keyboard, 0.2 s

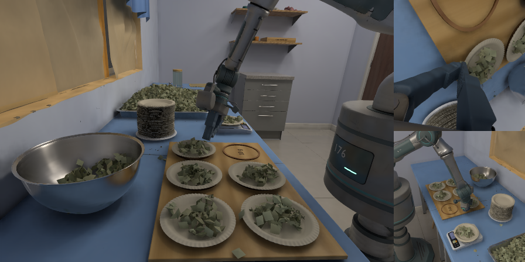R 50 301 787, -28 88 -37, -52 -47 -71, 0. Base. Camera 342, 1 33 94, 100 -3 0

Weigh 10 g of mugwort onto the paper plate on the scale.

> a3 r1 s4
